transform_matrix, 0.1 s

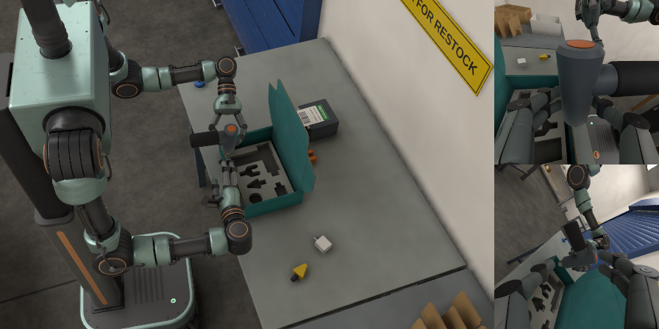R 378 -72 253, -8 99 -15, 39 16 90, 65, tips 0 -41 145, 12 41 146, -12 41 146. L 428 85 192, -11 -88 -47, -99 7 12, 37, tips 0 27 145, 12 -26 146, -12 -27 146. Base. Camera 311 -899 1475, 10 56 -82, 98 -18 0
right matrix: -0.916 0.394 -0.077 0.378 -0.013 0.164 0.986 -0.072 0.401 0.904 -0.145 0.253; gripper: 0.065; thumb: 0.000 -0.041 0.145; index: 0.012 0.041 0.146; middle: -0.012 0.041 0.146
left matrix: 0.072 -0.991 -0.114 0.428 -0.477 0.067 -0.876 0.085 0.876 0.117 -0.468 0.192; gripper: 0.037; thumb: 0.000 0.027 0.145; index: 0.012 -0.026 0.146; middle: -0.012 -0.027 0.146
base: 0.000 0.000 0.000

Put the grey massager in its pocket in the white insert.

right matrix: -0.914 0.398 -0.076 0.378 -0.011 0.163 0.987 -0.072 0.405 0.903 -0.144 0.253; thumb: 0.000 -0.042 0.145
left matrix: 0.262 -0.959 -0.108 0.417 -0.262 0.037 -0.964 0.038 0.929 0.281 -0.242 0.193; gripper: 0.022; thumb: 0.000 0.001 0.134; index: 0.012 -0.006 0.140; middle: -0.012 -0.006 0.140
